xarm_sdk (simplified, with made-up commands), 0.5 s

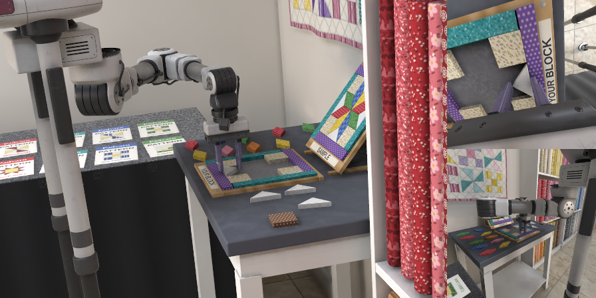R 533 -97 34, 0 0 -100, -98 18 0, 37. Base. Camera -121 -1822 619, 33 90 -28, 92 -37 -9
arm.set_servo_cartesian([532.7, -97.2, 33.6, -180.0, 0.2, -100.3])
arm.set_gripper_position(288)
base.move(0.0, 0.0, 0.0)

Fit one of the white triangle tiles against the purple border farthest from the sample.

arm.set_servo_cartesian([531.5, -97.5, 31.6, -180.0, 0.2, -100.3])
arm.set_gripper_position(404)
base.move(-0.1, -0.2, 0.0)
